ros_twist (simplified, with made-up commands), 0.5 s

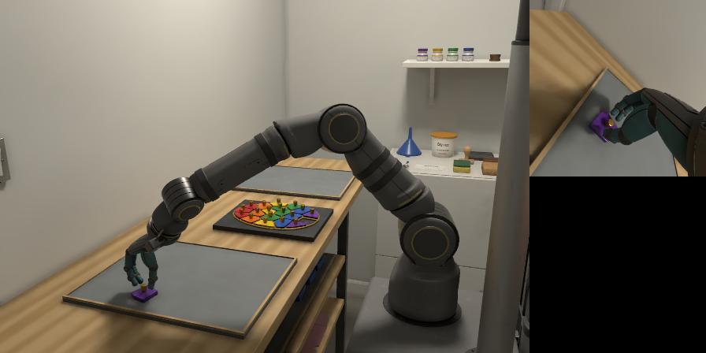R 585 180 41, 0 0 -100, 98 -18 0, 23, tips 13 22 105, 20 59 105, 5 57 106. Base. Camera 37 919 512, 34 -90 -28, -94 -35 -2

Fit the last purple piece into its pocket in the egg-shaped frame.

twist: {linear: {x: 0.001, y: -0.001, z: -0.010}, angular: {x: 0.00, y: 0.00, z: 0.00}}
gripper: {position: 0.005}
thumb: {thumb_x: 0.000, thumb_y: 0.015, thumb_z: 0.000}
index: {index_x: 0.000, index_y: -0.016, index_z: 0.000}
middle: {middle_x: 0.000, middle_y: -0.020, middle_z: 0.000}
cmd_vel: {linear: {x: 0.000, y: 0.000}, angular: {z: 0.000}}
